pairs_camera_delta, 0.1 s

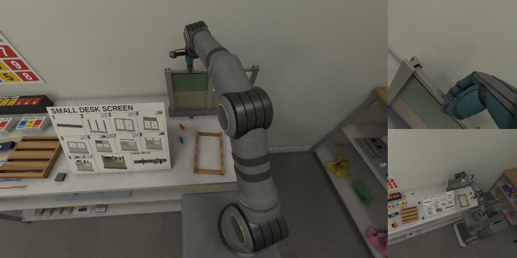R -17 -255 704, -1 59 81, -9 -81 58, 8, tips 13 28 105, 17 48 105, 3 48 105. Base. Camera 694, 0 -59 -81

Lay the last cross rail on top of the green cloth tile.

position x=+0 y=+3 z=+2 rotation rx=+0.0 ry=+0.2 rz=-0.2 grip=-8 thumb thumb_x=+0 thumb_y=+7 thumb_z=-2 index index_x=+0 index_y=-4 index_z=-1 middle middle_x=+0 middle_y=-3 middle_z=-1 | base forward=+0 left=+0 turn_left=+0.0
